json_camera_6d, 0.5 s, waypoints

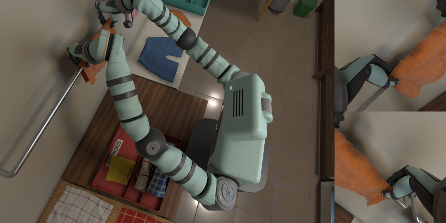R -227 -332 704, -30 28 91, -90 -40 -17, 15, tips 13 23 105, 19 50 106, 3 51 107. L -288 -166 631, -31 29 91, 90 40 18, 14, tips 13 -23 105, 18 -50 107, 3 -50 108. Base. Camera 1024, 8 -37 -92
{"right": {"position": [-0.227, -0.332, 0.704], "rotation": [-0.319, 0.870, -0.376, -0.898, -0.405, -0.175], "gripper": 0.015, "thumb": [0.013, 0.023, 0.105], "index": [0.019, 0.050, 0.106], "middle": [0.003, 0.051, 0.107]}, "left": {"position": [-0.288, -0.166, 0.631], "rotation": [0.310, -0.871, 0.382, 0.899, 0.399, 0.181], "gripper": 0.014, "thumb": [0.013, -0.023, 0.105], "index": [0.018, -0.050, 0.107], "middle": [0.003, -0.050, 0.108]}, "base": [0.000, 0.000, 0.000]}

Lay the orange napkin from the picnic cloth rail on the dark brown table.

{"right": {"position": [-0.220, -0.333, 0.697], "rotation": [-0.320, 0.870, -0.375, -0.893, -0.409, -0.189], "gripper": 0.001, "thumb": [0.013, 0.035, 0.102], "index": [0.018, 0.040, 0.103], "middle": [0.004, 0.044, 0.104]}, "left": {"position": [-0.281, -0.165, 0.624], "rotation": [0.310, -0.871, 0.381, 0.898, 0.400, 0.183], "gripper": 0.000, "thumb": [0.013, -0.035, 0.103], "index": [0.017, -0.039, 0.103], "middle": [0.003, -0.042, 0.104]}, "base": [0.001, 0.000, 0.000]}
